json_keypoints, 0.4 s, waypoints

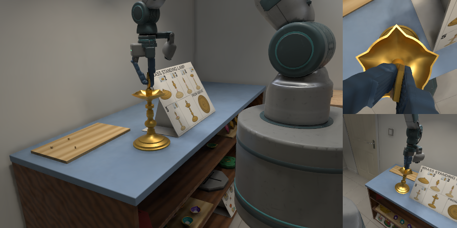R 562 5 246, 1 0 -100, -52 -86 0, 6. Base. Camera -177 711 439, 64 -71 -30, -75 -66 -3
{"arm": {"points": [560.8, 5.7, 366.0, 569.1, 16.6, 246.1, 555.5, -6.0, 246.0]}, "base": [0.0, 0.0, 0.000]}

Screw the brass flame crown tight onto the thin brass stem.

{"arm": {"points": [559.0, 9.1, 365.7, 570.2, 9.9, 245.8, 550.0, 8.3, 245.6]}, "base": [0.0, 0.1, 0.000]}
